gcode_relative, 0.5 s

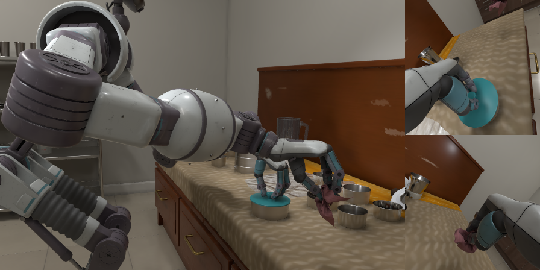R 689 -473 756, 47 -18 -86, 81 -31 51, 0, tips 19 39 152, 29 57 153, 6 58 153. L 671 -124 636, -1 0 -100, -76 65 1, 16, tips 22 -38 152, 30 -75 154, 5 -74 154. Base. Camera 278 -1213 1012, 14 98 -16, 99 -14 1

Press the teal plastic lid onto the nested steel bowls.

T2 G91 G1 X-0.1 Y-0.1 Z-0.6 A0.0 B0.0 C0.0 S43.5
T2 M100 (thumb) -0.9 26.5 4.6
T2 M100 (index) 0.3 -21.1 3.2
T2 M100 (middle) 0.4 -22.6 2.4
